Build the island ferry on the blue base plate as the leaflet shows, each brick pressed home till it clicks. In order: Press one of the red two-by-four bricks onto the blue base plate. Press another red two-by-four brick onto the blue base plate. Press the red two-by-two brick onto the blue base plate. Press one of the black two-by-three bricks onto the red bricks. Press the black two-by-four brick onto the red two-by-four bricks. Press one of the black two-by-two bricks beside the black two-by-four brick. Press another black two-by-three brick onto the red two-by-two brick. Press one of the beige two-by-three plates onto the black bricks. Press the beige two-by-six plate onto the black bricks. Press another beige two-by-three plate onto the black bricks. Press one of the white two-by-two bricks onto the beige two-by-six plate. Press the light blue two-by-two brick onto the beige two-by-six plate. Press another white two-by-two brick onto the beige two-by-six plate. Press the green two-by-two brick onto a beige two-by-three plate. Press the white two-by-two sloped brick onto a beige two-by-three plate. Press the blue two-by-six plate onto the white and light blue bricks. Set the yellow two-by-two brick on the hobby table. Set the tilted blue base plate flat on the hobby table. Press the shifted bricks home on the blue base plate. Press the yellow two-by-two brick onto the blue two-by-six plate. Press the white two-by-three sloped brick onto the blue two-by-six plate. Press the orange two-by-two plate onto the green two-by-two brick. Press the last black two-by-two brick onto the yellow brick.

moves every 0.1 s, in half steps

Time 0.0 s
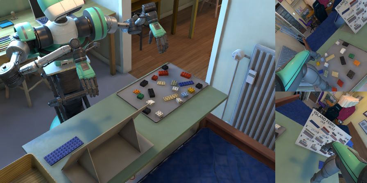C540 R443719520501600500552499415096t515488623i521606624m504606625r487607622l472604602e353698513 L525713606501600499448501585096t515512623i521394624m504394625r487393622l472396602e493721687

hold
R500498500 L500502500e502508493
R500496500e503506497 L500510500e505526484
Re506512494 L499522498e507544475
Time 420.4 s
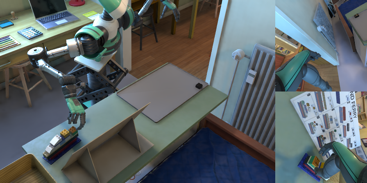C540 R423755491472589464578500438046t515516624i523577625m507577625r490540566l478539559e361719583 L558728734501600500408501538096t515512623i521394624m504394625r487393622l472396602e496748771

R560480538e505498484
R580490549e512500471
R588498555501500498500e518498463
R593502557505502496500e521494454
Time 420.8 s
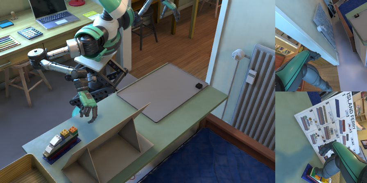C540 R439752501472589465578500438046t515516624i523577625m507577625r490540566l478539559e363718578 L558728734501600500407501538096t515512623i521394624m504394625r487393622l472396602e496748771

R591506558507502496500e528494448
R590506556507502496500e536496441
R592506555506502494500e543496437
R592506555506502494500e549492435
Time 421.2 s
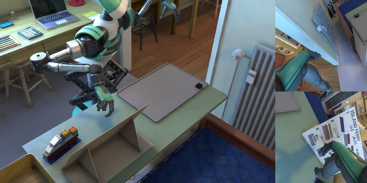C540 R459753513475592469577500436046t515516624i523577625m507577625r490540566l478539559e371717565 L558728734501600500408501538096t515512623i521394624m504394625r487393622l472396602e496748771

R591508558508502493500e557490432
R590508556508502493500e567490433
R590502556508502493500e576486435
R590510556509502495500e590492437
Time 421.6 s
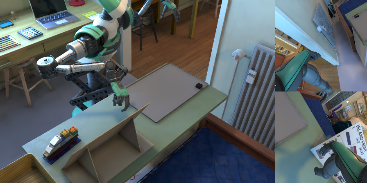C540 R479755526478594475576500435046t515516624i523577625m507577625r490540566l478539559e385715551 L558728734501600500408501538096t515512623i521394624m504394625r487393622l472396602e495748771

R594506555506502494500
R592506555506502492500
R589506559506502494500
R588506557508502493500
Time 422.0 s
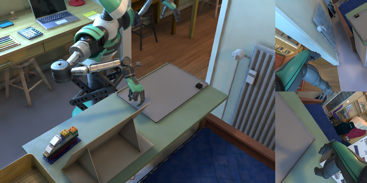C540 R499756538482596480575500434046t515516624i523577625m507577625r490540566l478539559e407712540 L558728734501600500408501538096t515512623i521394624m504394625r487393622l472396602e496748771

R590508556508502493500
R590508556506502492500
R591506558506502492500e603488494
R591506558508502491500
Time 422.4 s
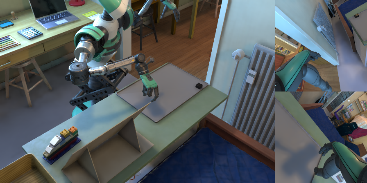C540 R519758551487598486574500433046t515516624i523577625m507577625r490540566l478539559e430711536 L558728734501600500408501538096t515512623i521394624m504394625r487393622l472396602e496748771

R590504556508502493500
R590508556506502494500
R592506555506502492500
R590508556506502492500e591498531
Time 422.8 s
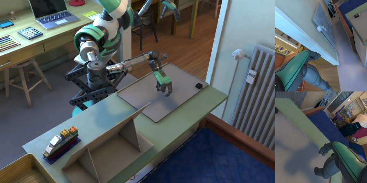C540 R539759563491599491573501431046t515516624i523577625m507577625r490540566l478539559e451710540 L558728734501600500408501538096t515512623i521394624m504394625r487393622l472396602e495748771

R588506557506502492500e586496534
R590504556508502491500e581502540
R590506556508502491500e579508547
R590506556506502492500e577506554
